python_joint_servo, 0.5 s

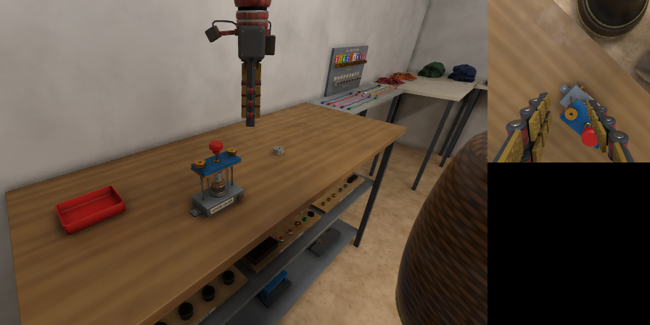R joints -25 16 28 97 -1 38 146, 527 225 236, 0 -1 -100, -86 51 -1, 48. Torso joints 380. Camera 52 501 409, 77 -42 -49, -47 -88 1
arm.servo_j([-0.433, 0.288, 0.496, 1.687, -0.023, 0.669, 2.553])
arm.gripper.move(0.048)
torso.move(0.380)

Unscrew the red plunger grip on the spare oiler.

arm.servo_j([-0.549, 0.401, 0.466, 1.555, -0.007, 0.713, 2.920])
